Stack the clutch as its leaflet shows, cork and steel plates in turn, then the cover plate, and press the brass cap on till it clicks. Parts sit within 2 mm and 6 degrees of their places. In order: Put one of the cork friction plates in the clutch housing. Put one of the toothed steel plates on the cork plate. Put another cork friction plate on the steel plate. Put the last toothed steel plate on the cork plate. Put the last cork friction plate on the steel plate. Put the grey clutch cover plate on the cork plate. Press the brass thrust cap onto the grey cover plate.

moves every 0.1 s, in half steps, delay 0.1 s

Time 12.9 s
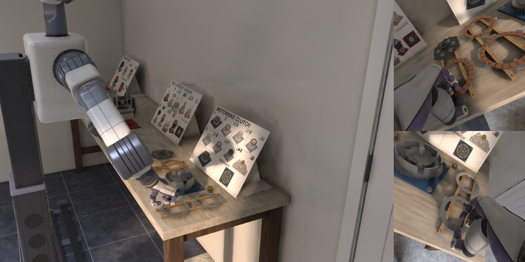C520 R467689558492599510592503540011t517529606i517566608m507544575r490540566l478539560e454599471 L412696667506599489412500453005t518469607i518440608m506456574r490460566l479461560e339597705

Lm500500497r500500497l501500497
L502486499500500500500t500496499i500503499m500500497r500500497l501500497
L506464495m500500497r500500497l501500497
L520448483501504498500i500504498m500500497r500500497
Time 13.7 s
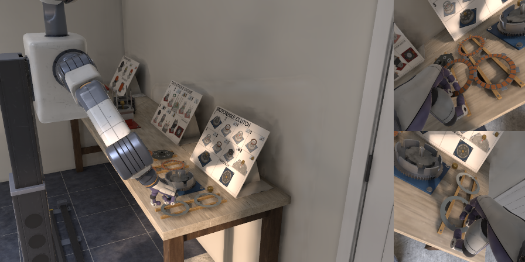C520 R467689558492599510592503540011t517529606i517566608m507544575r490540566l478539560e454599471 L422684658506599488408501461005t518467606i518440608m506456567r490460559l479460554e344595707

L576484427501522496500e573538486
L576482427499522496500e578532484
L576482427499522496500m500499500r499499499l500499499e581530480
L577484425501524496500e585528475
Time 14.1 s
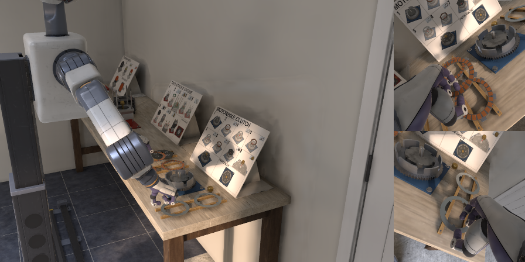C520 R467689558492599510592503540011t517529606i517566608m507544575r490540566l478539560e454599471 L438681642506599487403503477005t518467606i518440608m506456564r490459559l479459553e359603704

L576484427501522496500e585522473
L578488427501522496500
L576498427499522498500
L570504433499520498500
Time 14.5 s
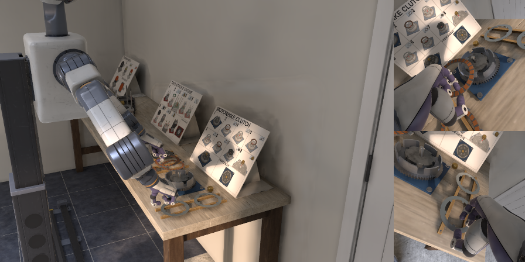C520 R467689558492599510592503540011t517529606i517566608m507544575r490540566l478539560e454599471 L455678627507599487400506493005t518467606i518440608m506455565r490459558l478459552e377609698

L561508443501518496500e566510461
L542508456501514496500e548504471
L524504476
L509502490498502499500
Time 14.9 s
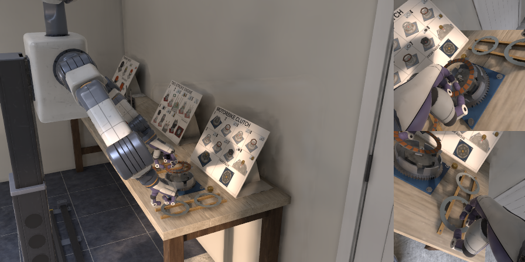C520 R467689558492599510592503540011t517529606i517566608m507544575r490540566l478539560e454599471 L466680615506599486400507505005t518467606i518440608m506455565r490459558l478459552e391611690

hold
hold
hold
hold
R500514500 L501518498501500498500
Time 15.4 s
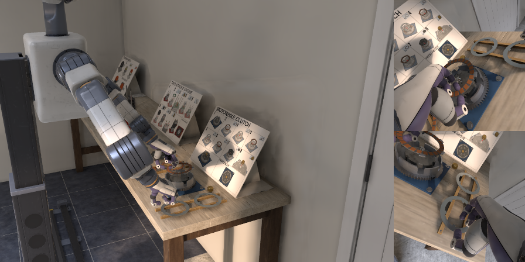C520 R467689558492599510592503540011t517529606i517566608m507544575r490540566l478539560e454599471 L467680615506599485400507506005t518467606i518440608m506455565r490459558l478459552e393611689

R499528502 L499534498
R499536502 L497538497
R502534501 L500528500
R500524500 L500522500500498500500
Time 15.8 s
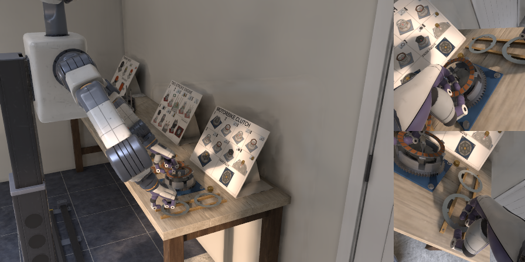C520 R467694559492599510592503540011t517529606i517566608m507544575r490540566l478539560e454602472 L466685614507599486400508506005t518467606i518440608m506455565r490459558l478459552e391614687

R500514500 L500514500
R500506500 L500508500
hold
R500500500
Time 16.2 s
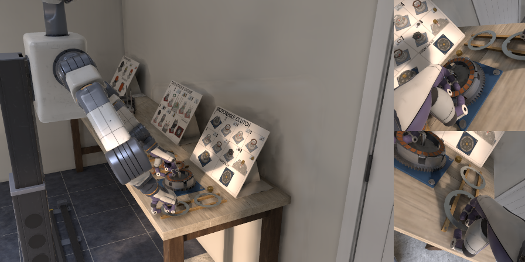C520 R467697559492599510592503540011t517529606i517566608m507544575r490540566l478539560e453604473 L467689614507599486400508505005t518467606i518440608m506455565r490459558l478459552e391616686

hold
Rt500505500i500495500 Lt500499500i500504498r500499499
Li500501499r500499500
Ri501495500 Lt500501500i500499500r500501500
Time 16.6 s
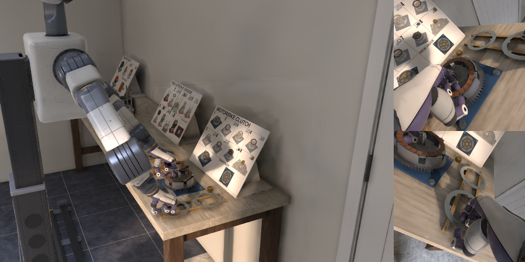C520 R467697559492599510592503540007t517531606i518563608m507544575r490540566l478539560e453604473 L467689614507599486400508505005t518468607i518440608m506455565r490458557l478459552e391616686

Rt500501500i501495500 Lt500503499i500496500r500501500
Rt500499499i500498499m500500499r500500499l501500499 Lt500506500i500495500
Rt501502498i501496497m500500497r500500497l501500498 Lt500504500i500494500m500501504r500500502l500501502
Rt501506497i501494496l501500497 Li499495500m500501507l501503503
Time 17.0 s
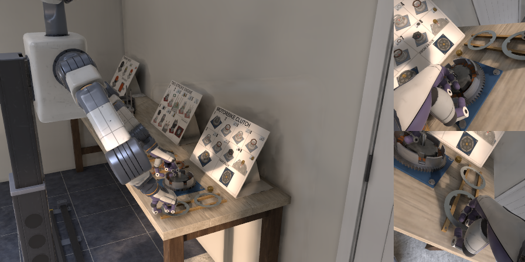C520 R467697559492599510592503540005t517532606i518560608m507544574r490540566l479539559e453604473 L466689614507599486400508505011t518472606i518437608m506455565r490459558l478459552e391616686

Rt501506497m500500497r500500497 Lm500501507r500501506l501503504
R500496500t501507497i501493498m500500497r500500497l501500497 L502496499i499497500m500500505
R500476500t500504499i500496500m500500497r500500497e510484495 L502478499r500500504l500500502
R501452502502500501500t500505498i500496499m500500497r500500497l500500498 L498458501r500500502l500500502e507478519
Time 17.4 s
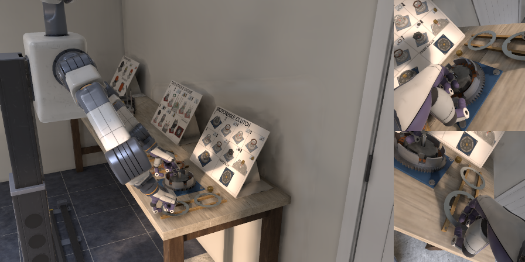C520 R467697559492599510592503540003t518533606i518558607m507544570r490540562l479539556e453604473 L466688614507599486400508505013t518473606i517433608m506456573r490460564l479462557e390616686

R504432520502494499500t500506497i501496498m500500497r500500497l500501498 L475452515501494502500i500501500m500500501r500500502e489476530
R505424539503488497500t500506498i501493497m500500497r500501498 L449460531501488504500e462482537
R508440565506478493500 L429482543499482504500l500499501e437494536
R511462583507468492500i502492496m500501498r500501499l500501499 L419504549499478504500e426500530
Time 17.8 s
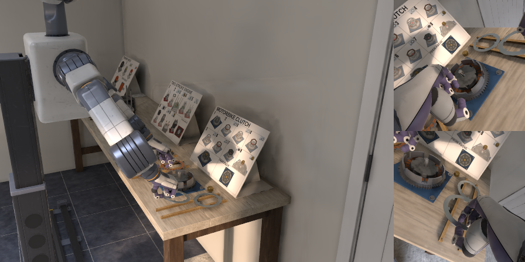C520 R468682564493599512589501545002t518534605i518559609m507544566r490540559l479540553e456598472 L459679619507599486400507499013t518473606i517433608m506456574r490460566l479462558e387612691

R514478594507464490500 L416520550501478504500e422500525
R517484597509464490500t500503499i501494496r499501499 L416526550500478506500e420496522
R515492598511464491500i500495496m500500501r500501500l500500501 L416528552500478506500e421494520
R514500594509466490500 L419526549501480504500e426490518
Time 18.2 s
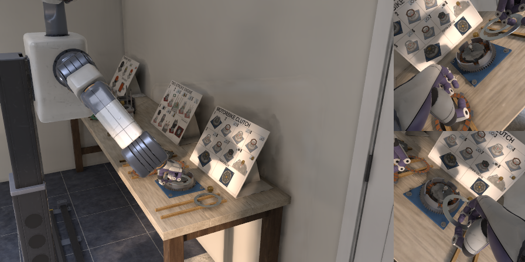C520 R471678585496599516574492567002t518534606i518559609m507545565r490541558l479541553e462603481 L441683630505599487402503482013t518473606i517433608m506456574r490460566l478461559e371612697

R512506585509468490500m500499503r500500502 L429524542501482504500
R510508572507474492500 L444520533499484504500
R507508546506484495500 L467514521499490502500
R504504522503492497500 L485506510499496502500
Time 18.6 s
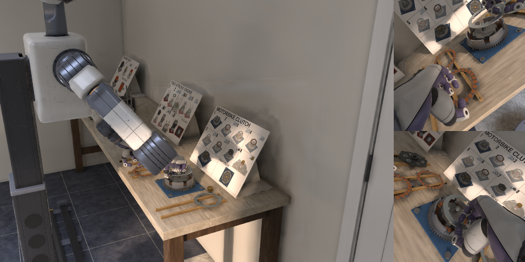C520 R473679602498598521557484580002t518534606i518559609m507544567r490542560l478541554e468607493 L427688638504599487405500470013t518473606i517433608m506456574r490460566l478461559e357610700

R502502507 L495502503
hold
Rt500502500l501499501
hold
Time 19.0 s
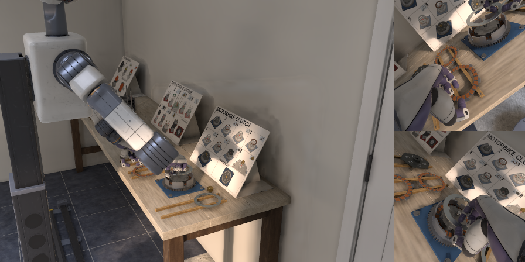C520 R474680603499598522556483581002t518534606i518559609m507544568r490542560l478541554e469608495 L426688639504599487405500469013t518473606i517433608m506456574r490460566l478461559e355609700

R498502499 L500502500
R498516501502498501500 L500514500
R498532501 L500526500
R498536501 L500534500
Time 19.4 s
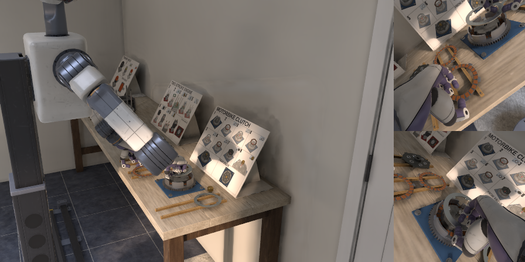C520 R473682604498597522555482582002t517534606i518559608m507544568r490541560l479540555e468609495 L426690639504599488405500469013t518473606i517433608m506456574r490460566l478461559e355610700

R498530499 L501534498
R500522500500500500500 L500526500
R500516500 L500516500
Le506502500
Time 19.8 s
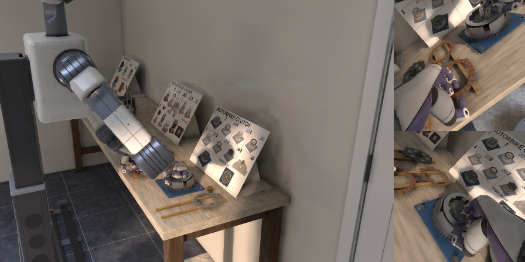C520 R473688604498597522555482582002t517534606i518559608m507544568r490541560l479540555e466612497 L426696639504599488405500469013t518473606i517433608m506456574r490460566l478461559e355612698

R500502500
L500500500
hold
Ri501496498 Lt500495500i501505500
Rt500501500i500499499
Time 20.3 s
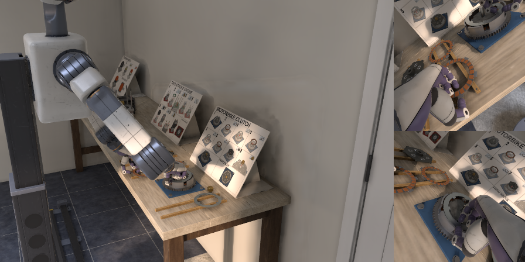C520 R473689604498597522555482582002t517534606i518559608m507544568r490541560l479540555e466613497 L426697639504599488405500469013t518473606i517433608m506456574r490460566l478461559e356613698

Rt500499500i500501500 Li501505500
Rt500496501i500503500 Li500505500
Rt500494501i499505500 Lt500499500i500505500
Rt500493501i499507499m500500503r500500502l500500502 Lt500502499i500501499
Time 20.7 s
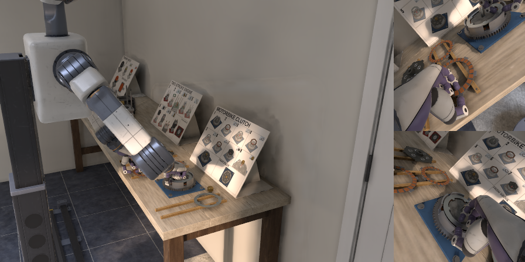C520 R473689604498597522555482582004t517532606i518560609m507544568r490541560l479540555e466613497 L426697639504599488405500469006t518468606i518439608m506456574r490460566l478461559e356613698

Rt500497500i499506499m500500505l500499504 Lt500499499i501502498m500500497r500499498l501500498
Rt500500499i499506499m500500505r500500503 Lt500498498r500500497
R501496502l500500502 L500496500t500496499i500503499m500500497r500500497l501500497
R501474502i499504501r500500502l500500501e517480499 L500478500i500504499m500500497r500500497
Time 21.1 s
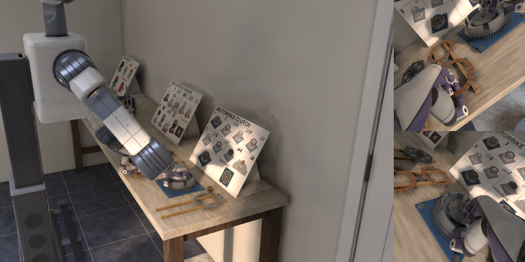C520 R473689603498597523555482582012t517527607i518565607m507543572r490541563l479539558e466613496 L426697638504599488405500469005t518469606i519440607m506456572r490459564l479461558e356613698

R507452498499500502500m500500501l500500501e523466492 L504454499m500500497r500500497l500500498
R524452474494508505500i500499501r500499501e519458477 L520434489501504498500t500497499i501505498m500500497r500500497l500500498
R546466445491518508500i500497500r500499501e513456464 L538426478501510498500m500500497r500500497l500499498
R561486428491526510500r500499501e506456458 L561442462501516498500
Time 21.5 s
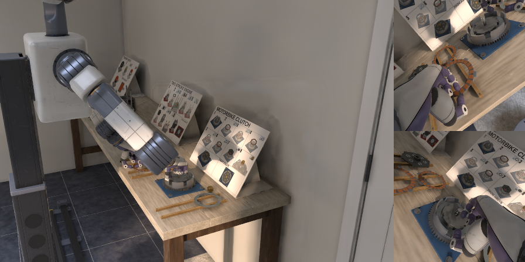C520 R475681601497598521557484581013t517528606i517569608m507544574r490541565l478539559e469607494 L428688638505599487405501470005t518468606i518440608m507456568r490460561l479461555e357610700

R570506421489528509500e503460463 L579464453501522496500m500499498r500499498l500499499
R570524419486530511500i500499500r500500501 L589478447502524494500
R565536423488528511500 L588486449502524494500
R557538434489526509500 L586494448499524496500m500500499r500499499l500499499e585506473
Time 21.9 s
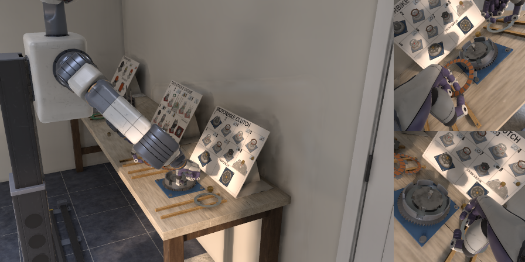C520 R489681585494599514573495568011t517528606i517566608m507543574r490540566l478539559e470599486 L443679628505599488401503484005t518468606i518440608m507455565r490459558l479460553e371611698

R548534445491522508500 L586502448499524496500e584502471
R532524464494514505500 L576508454502520494500e570502469
R516512482498506501500 L558510465501516496500
L535506479499510498500
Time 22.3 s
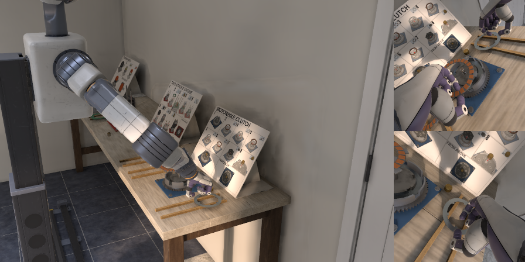C520 R499688573490599510583503556011t517528606i517566608m507543574r490540566l478539559e469597484 L461679618506599487400506501005t518468606i518440608m507455565r490458557l478459552e388612691

R500500500 L517502491499506498500
hold
L501500498
hold
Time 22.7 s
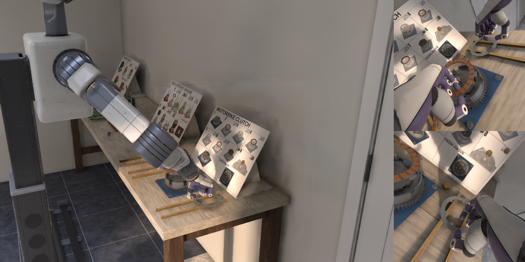C520 R499689572490599509583503555011t517528606i517566608m507543574r490540566l478539559e469597484 L466680615507599487401508507005t518468606i518440608m507455564r490458557l478459552e392612689

hold
R498514499498502499500 L501518498
R498528499 L501534498500502500500
R500536500 L500536500
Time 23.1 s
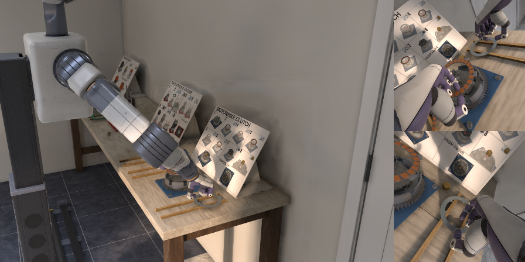C520 R499690572490599509583503555011t517528606i517566608m507543574r490540566l478539559e469598485 L466681614507599487401508506005t518468606i518440608m507455564r490458557l478459552e392613688

R502534501 L502528501
R500526500 L500522500
R498516499 L500516500
hold
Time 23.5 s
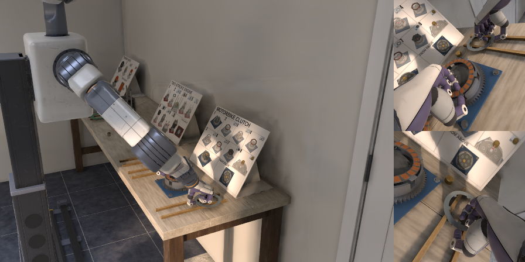C520 R499697572490599509584504555011t517528606i517566608m507543574r490540566l478539559e468602487 L466688614507599487401508507005t518468606i518440608m507455564r490458557l478459552e391615686

R500502500
L500500500
hold
Rt500505500i500495500 Lt500498499i500504498
Lt500499500i500501500
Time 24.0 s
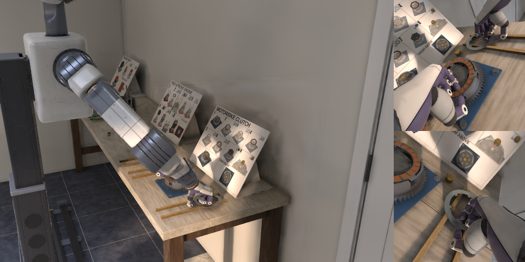C520 R499698572490599509584504555011t517528606i517565608m507543574r490540566l478539559e468603487 L467689614507599487401508507005t518468606i518440608m507455564r490458557l478459552e391616686

Ri501495500 Lt500501500i500499500
Rt500502500i501495500 Lt500504500i500497499
Rt500498499i500499499 Lt500506500i500495499
Rt501501498i501496497m500500498r500500498l501500499 Lt500504500i499494500m500501504r500500503l500501502
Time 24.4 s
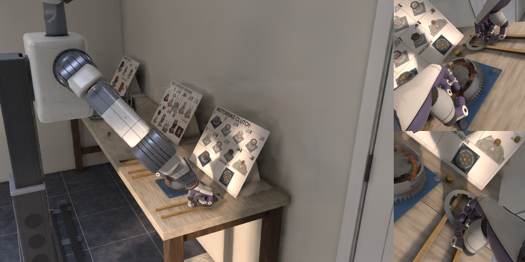C520 R499697572490599509584504555004t517532607i518560609m507543574r490540566l478539559e468603487 L466689614507599487401508507009t517470606i518438608m507455564r490458557l478459552e391616686

Rt501505497i501494496m500500497r500500497l501500497 Lm500500506r500501504l501503503
Rt501506497m500500497r500500497 Li499496500m500500506r500501503l501502504
R500496500t500506498i501494498m500500497r500500497l501500497 L502496499m500500505r500502504l501502503
R500476500i501495499m500500497r500500497 L502478499m500501504l500500502e507486511
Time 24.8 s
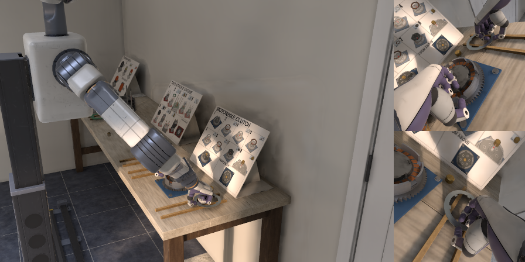C520 R499697572490599509584503555003t518533605i519559606m507544571r490540563l479539557e468602487 L466689614507599487401508507013t518473606i517434607m507456571r490459561l479461556e391616686

R499448504i501495499m500500497r500500497l500500498 L503456503500498500500i500498500r500500502l500500502e509478519
R486426519502494499500t500506497i501494497m500500497r500500497l500500498 L496450520499490502500i500500501r500500502e495478524
R468420538506486495500t500506498i501492496m500500497l500501498 L491460537499480502500i500501500l500500502e481486523
R448436562509478492500i501491495m500500497r500501497l500501498 L488478553499472504500r500500502e471494521
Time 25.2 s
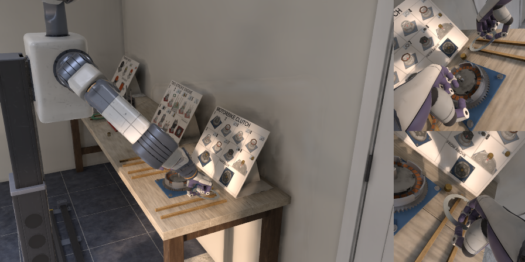C520 R497686575491599510582502557002t518534605i518559608m507544567r490540559l479539554e469598484 L466680617507599487400507502014t518473606i517432608m507457574r491460565l479461558e391613689

R435460577510472488500 L488496561499466504500e466500517
R431482586512468489500m500501498l500501499 L487506563499464504500e465504513
R431496586512468489500i502492495r499501499l500501499 L487510563499464504500e467504511
R435506577511472491500t500503499i501494497r499502499 L488516561499464504500e471506508
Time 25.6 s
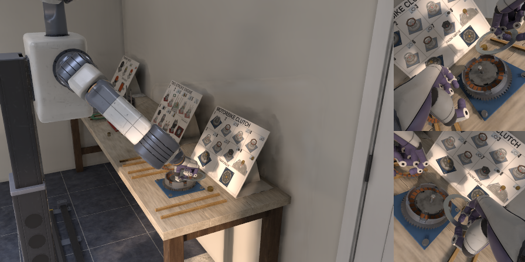C520 R484678591496599516568491573002t518534605i518559608m507544564r490541557l479541552e470600488 L463679630508599487403505478013t518473606i517433608m507457574r491460566l479461559e384612693

R443510564511476491500t500502500i501495497m500500502r500501501l500500501 L489520559499462504500e474508503
R465508540508484494500 L489526559499464504500
R481506521503492497500m500499503r500499503l501499502 L490528555499464504500
L490528547499468504500
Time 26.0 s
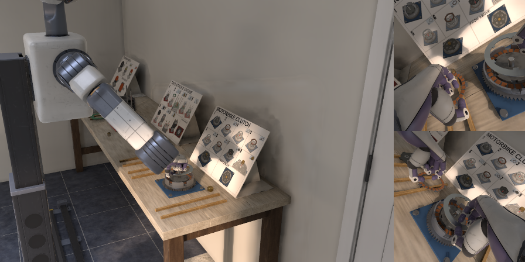C520 R474679603499598521556483581002t518534606i518559608m507544565r490542558l478541553e469607495 L461684643508599488412502452013t518473606i517433608m507457574r491460566l479461559e378614694

R498500501 L492524539501474502500
R500498500502500501500 L494514525501484502500
L498508512500492500500
hold
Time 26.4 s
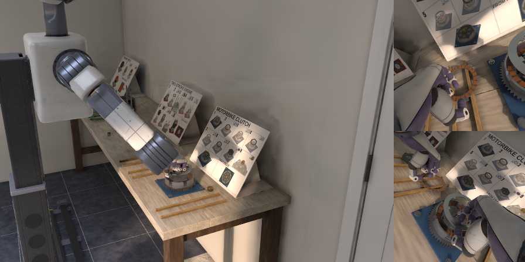C520 R473680604499598522555483581002t518534606i518559608m507544567r490541560l479540554e469608496 L460688650508599489421500438013t518473606i517433608m507457574r491460566l479461559e375616693

hold
hold
R501518498500498500500 L500512500
R501534498500496500500e498508508 L500526500499500502500
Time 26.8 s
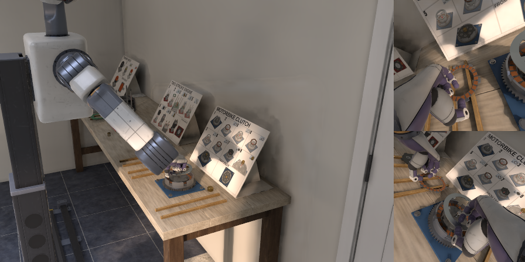C520 R473680604499598522555483581002t518534606i518559608m507544567r490541560l479540554e469608496 L460689650509599489421500438013t518473606i517433608m507457574r491460566l479461559e375616692

R498536499 L498534499501500502500
R500528500 L501532498e509508490
R500522500 L501524498
R500516500 L500514500
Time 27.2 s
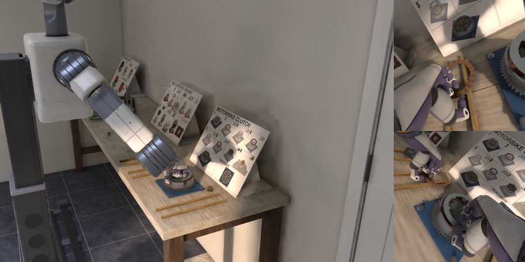C520 R473687604498598521554483582002t518534606i518559608m507544567r490541560l479540554e468611497 L460695650508599490421500438013t518473606i517433608m507457574r491460566l479461559e376618690

R500506500501500498500 L500506500
R500502500
hold
L500500500
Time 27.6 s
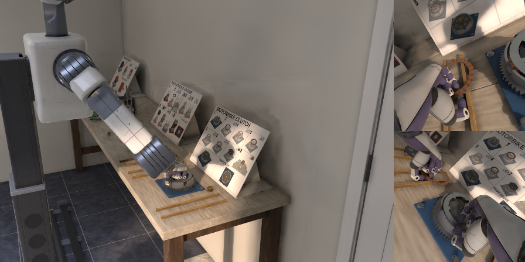C520 R473689604499598522554482582002t518534606i518559608m507544567r490541560l479540554e467612497 L460697650508599490421500438013t518473606i517433608m507457574r491460566l479461559e376618690

Rt500502500i501496498m500500501l500500501 Lt500495500i501505500
Rt500501500i500499499
Rt500499500i500501500m500500499l500500499 Li501505500
Rt500496500i500503500m500500499l500500499 Li500505500
Rt500494501i500505500 Lt500499500i500505500
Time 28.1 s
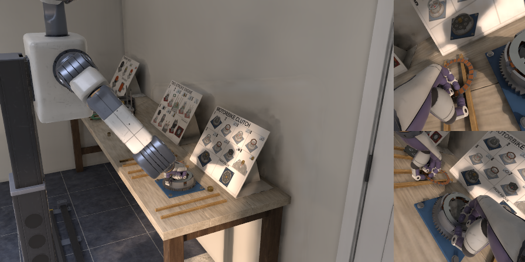C520 R473689604499598522554482582002t518534606i518559609m507544567r490541560l478540554e467612497 L460697650508599490421500438007t518469607i518438608m507457574r491460566l479461559e376618690

Rt499493502i499507499m500500504r500500502l500500502 Lt500502500i500501500
Rt499495500i499507499m500500506r500499504 Lt500499498i500502498m500500499r500499499l500499499
Rt500500499i499506499r500499505 Lt500498498m500500497r500500497l501500497
R501496502t500502499i499505500m499500503r500499503l500500502 L500496500t501496498i501504498l501499497
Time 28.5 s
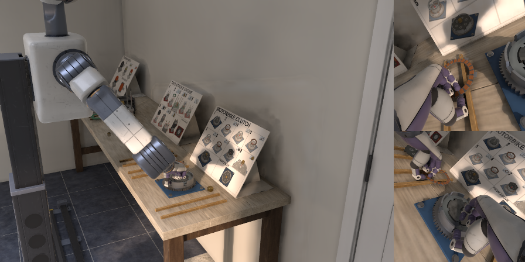C520 R473689603499598522554482582012t517526607i518564607m507543570r490541562l478540555e467612497 L460696650508599490421500438006t517469606i518440608m507457574r491460566l479461559e376618690

R503474503m499500502r500500502 L502476501m500500497r500500497
R505450497i499504501 L502452499t500497499m500500497r500500497l500500498
R515444469i500500501l500500502 L504436487500508500500m500500497l500500498
R528452435i500497501 L505432470500516500500m500500497r499500497l500500498e512476516
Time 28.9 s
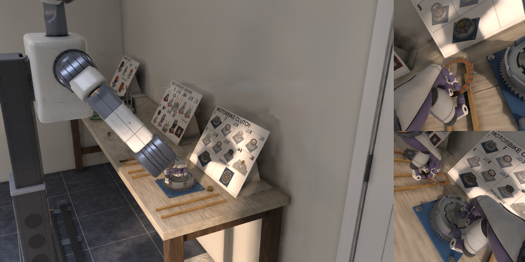C520 R474683603499598522554482582013t517528606i517569607m506543574r490540565l478540557e468609496 L460692650508599490421500438004t518467606i518440608m507457570r491460562l479460556e376617691

R537466411l501500501 L507446456501524498500e517480511
R542478400l501500501 L509464448501532496500t500498499m500500497r500499498l500499498e517486507
R545484399 L511478443501538496500e520492502
R543484404l500499501 L511486441501538496500e524494497
